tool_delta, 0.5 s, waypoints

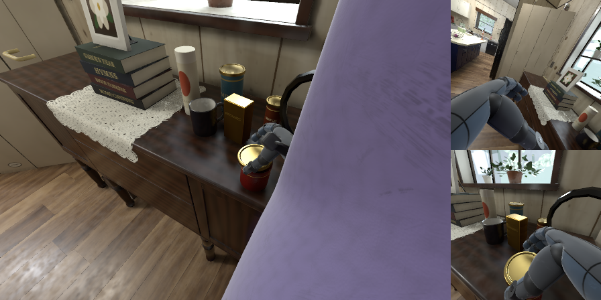R 63 283 275, -56 78 27, 35 -7 93, 71, tips 18 -4 105, 26 82 106, 7 82 106. L -284 90 -34, 37 44 82, 91 0 -41, 83, tips 17 11 104, 26 -92 107, 7 -92 107. Camera 382, 0 71 71, 100 0 0

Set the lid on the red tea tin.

R494503506500499500485t498517501i500489500m500494500 L500500500
